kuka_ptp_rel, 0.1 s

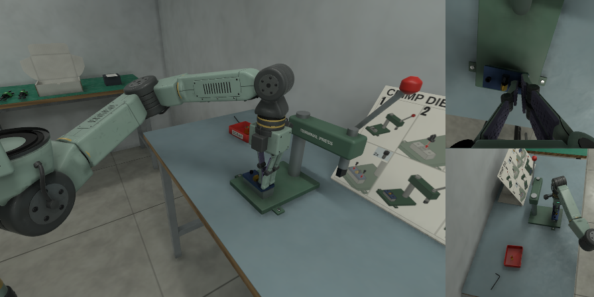R joints -25 103 77 102 75 100 -73, 654 -228 66, 0 0 -100, -11 -99 0, 6. Torso joints 537. Base. Camera 211 -467 416, 67 58 -47, 65 -76 -1

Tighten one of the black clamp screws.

GRIP(0.1)
